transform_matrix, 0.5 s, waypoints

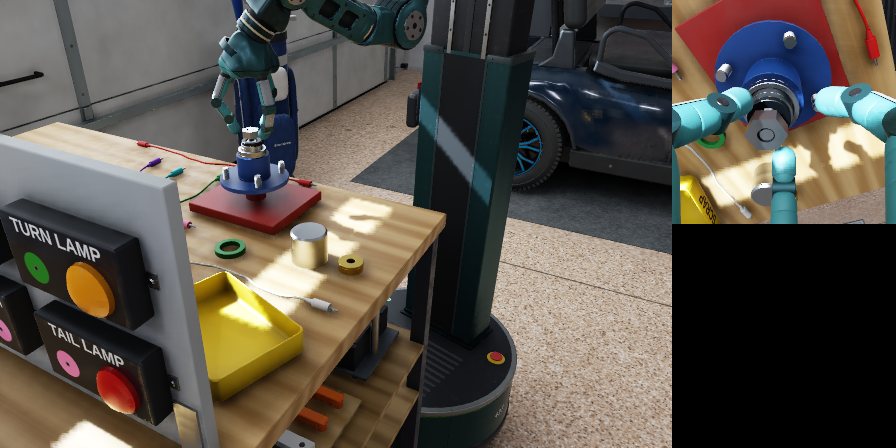R 478 -81 994, 0 0 -100, -75 66 0, 49, tips 0 -33 152, 29 17 152, -28 16 152. Base. Camera 1039 666 1308, -63 -61 -49, -70 72 0
matrix: -0.658 -0.753 0.000 0.478 -0.753 0.658 -0.004 -0.081 0.003 -0.003 -1.000 0.994; gripper: 0.049; thumb: 0.000 -0.033 0.152; index: 0.029 0.017 0.152; middle: -0.028 0.016 0.152
base: 0.000 0.000 0.000

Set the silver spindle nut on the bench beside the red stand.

matrix: -0.658 -0.753 0.003 0.491 -0.753 0.658 -0.006 -0.076 0.002 -0.006 -1.000 0.995; thumb: 0.000 -0.032 0.152; index: 0.029 0.016 0.152; middle: -0.029 0.016 0.153
